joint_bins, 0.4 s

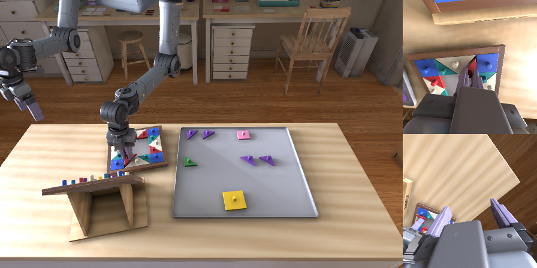R joints 35 -10 -20 74 11 -111 21, 581 -50 210, 0 0 -100, -16 -99 0, 94. L joints 11 1 2 86 6 -97 16, 495 278 51, 0 0 -100, 41 -91 0, 12. Torso joints 644. Camera 952 838 788, -64 -34 -69, -45 89 -1

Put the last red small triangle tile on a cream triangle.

128 128 128 128 128 128 128 255 131 128 129 119 128 134 127 0 128
